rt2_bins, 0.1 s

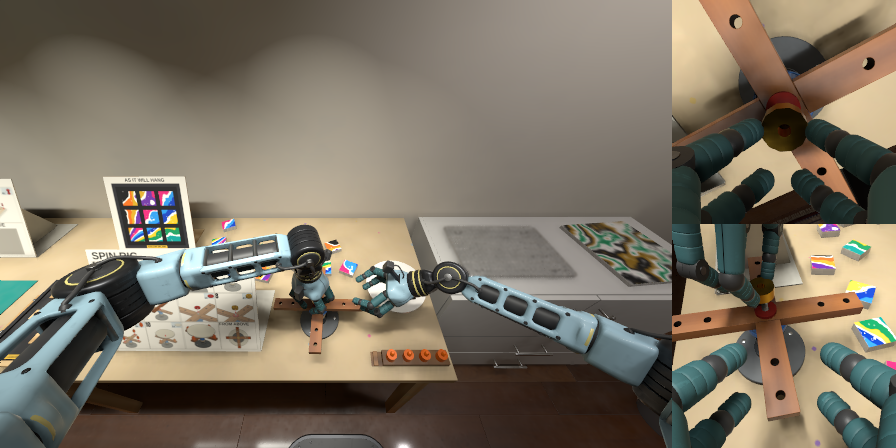R 444 -70 159, 16 80 -57, 98 -19 1, 45, tips 19 -31 131, 19 31 131, -19 31 131, -19 -31 131. L 426 61 144, 0 1 -100, -50 -87 -1, 25, tips 18 21 131, 19 -20 131, -19 -14 130, -19 13 129. Base. Head 0 43. Camera 137 -1 698, 73 0 -68, 0 -100 0

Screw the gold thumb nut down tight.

0 129 133 118 128 128 130 151 128 128 128 128 128 128 128 128 128 128 128 128 129 128 126 128 128 128 231 128 128 128 128 128 128 128 128 128 128 128 128 128 128 128 128 128
